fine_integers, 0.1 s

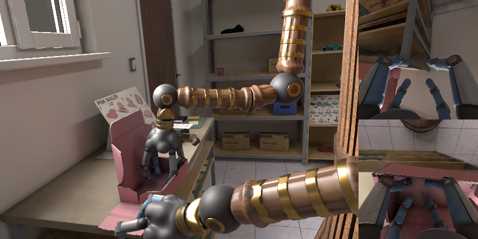R 537 -17 25, 13 1 -99, 68 73 9, 52, tips 0 -36 179, 37 0 179, 0 36 179, -36 0 179. L 487 291 20, 77 -32 -55, -16 74 -66, 70, tips 0 45 179, 44 0 179, 0 -45 179, -45 0 179. Base. Camera 202 806 454, 29 -92 -25, -96 -28 -8
53735,-1687,2462,11069,28114,817,5212,0,-3582,17865,3672,-4,17898,19,3591,17881,-3573,8,17885,48658,29054,1965,-5691,21853,-7367,6953,0,4458,17872,4449,-17,17896,-11,-4455,17854,-4473,31,17903,0,0,0

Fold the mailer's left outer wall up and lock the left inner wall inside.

53644,-1959,1704,11027,28029,796,5701,0,-4166,18083,4072,-402,18099,18,3639,17845,-3609,9,17898,49267,29266,1579,-5241,22101,-8041,6970,0,4521,17869,4480,-17,17906,-11,-4465,17848,-4501,31,17912,-2,3,2
